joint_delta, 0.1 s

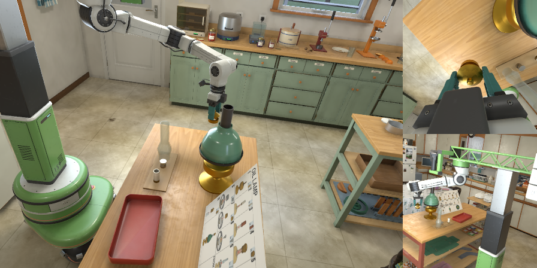R joints -46 73 96 83 -74 -82 -15, 837 2 216, 0 -1 -100, -40 -91 0, 56. Torso joints 610. Base. Camera 783 -1097 840, 0 83 -56, 99 6 9

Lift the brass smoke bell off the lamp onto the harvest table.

R475467534465526546542494 B500500500
